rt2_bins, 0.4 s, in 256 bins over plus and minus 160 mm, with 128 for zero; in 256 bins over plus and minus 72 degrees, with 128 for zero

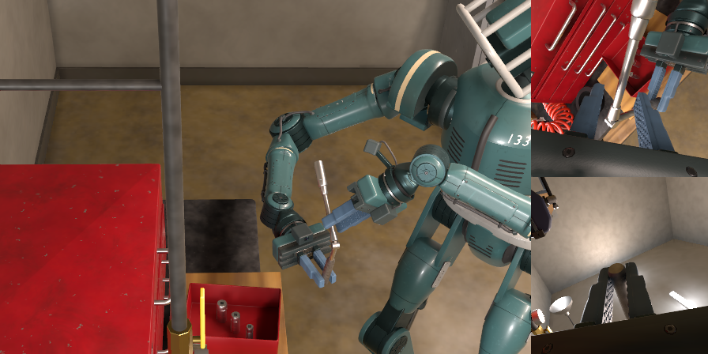R 549 -75 183, 38 93 0, -92 38 6, 15. L 541 -72 324, 45 -55 -71, -76 18 -62, 34. Camera 1530 587 1426, -58 -49 -65, -67 74 4

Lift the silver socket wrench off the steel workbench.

0 128 128 128 128 128 128 255 132 123 123 128 128 128 177
